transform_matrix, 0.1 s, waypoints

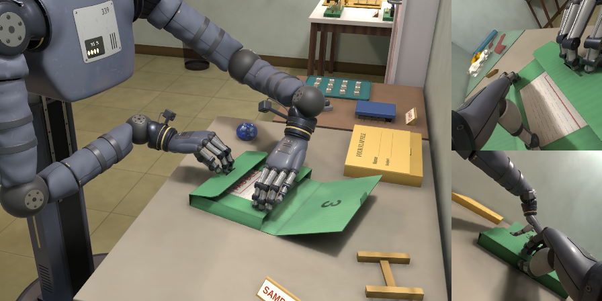R 380 96 797, 65 18 -74, 74 6 66, 17, tips 16 29 125, 21 58 125, 4 65 127, -13 63 122, -27 58 109. L 526 76 773, 1 -5 -100, 5 100 -5, 96, tips 15 37 105, 21 -130 107, 4 -131 108, -13 -131 104, -31 -125 83. Base. Camera 925 -851 1392, -44 78 -45, 87 50 0
right matrix: -0.168 0.745 0.646 0.380 0.981 0.063 0.183 0.096 0.095 0.665 -0.741 0.797; gripper: 0.017; thumb: 0.016 0.029 0.125; index: 0.021 0.058 0.125; middle: 0.004 0.065 0.127; ring: -0.013 0.063 0.122; little: -0.027 0.058 0.109
left matrix: -0.999 0.054 0.009 0.526 0.053 0.997 -0.050 0.076 -0.011 -0.049 -0.999 0.773; gripper: 0.096; thumb: 0.015 0.037 0.105; index: 0.021 -0.130 0.107; middle: 0.004 -0.131 0.108; ring: -0.013 -0.131 0.104; little: -0.031 -0.125 0.083
base: 0.000 0.000 0.000

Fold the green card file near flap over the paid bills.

right matrix: -0.176 0.742 0.647 0.385 0.980 0.069 0.187 0.096 0.095 0.667 -0.739 0.796; gripper: 0.003; thumb: 0.016 0.038 0.122; middle: 0.004 0.060 0.125; ring: -0.013 0.062 0.121
left matrix: -0.999 0.052 -0.006 0.523 0.052 0.998 -0.041 0.078 0.003 -0.041 -0.999 0.761; thumb: 0.017 0.040 0.102; index: 0.021 -0.129 0.107; middle: 0.005 -0.125 0.111; ring: -0.013 -0.131 0.105
base: 0.000 0.000 -0.001
